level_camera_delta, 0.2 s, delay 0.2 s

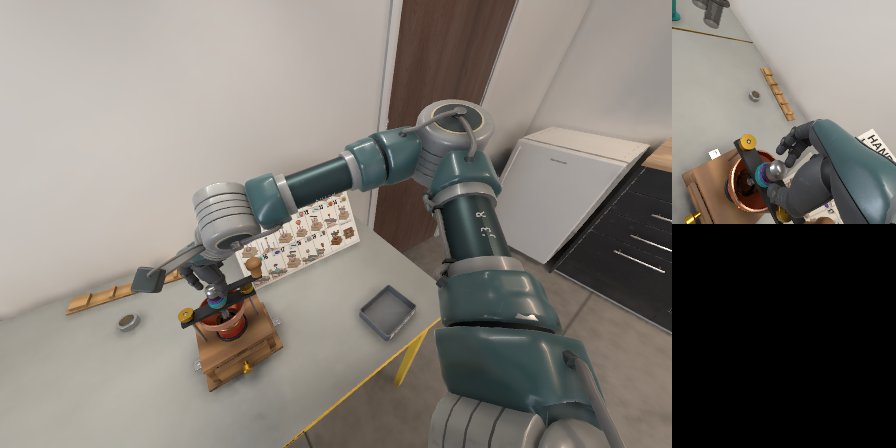R -242 365 271, -1 100 1, -89 -1 45, 33, tips 15 22 124, 25 75 126, 6 64 122, -10 41 60, -22 40 53. Base. Camera 586, 0 61 79, 100 0 0

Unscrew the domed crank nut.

R499501499500500500504t500499500i499497500m500509503r500499504l500499504 B500500500
